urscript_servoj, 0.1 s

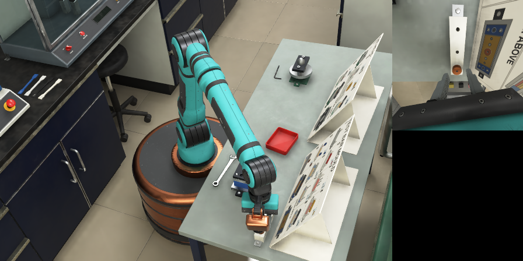R joints 28 13 95 -5 64 33, 710 -371 65, 8 -14 -99, 86 51 0, 40. Camera 1250 -1071 1370, -53 49 -69, 75 64 -13
servoj([0.4936, 0.2235, 1.6512, -0.0960, 1.1207, 0.5811])
rq_move(163)

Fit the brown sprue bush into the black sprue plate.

servoj([0.4944, 0.2274, 1.6759, -0.0973, 1.0922, 0.5835])
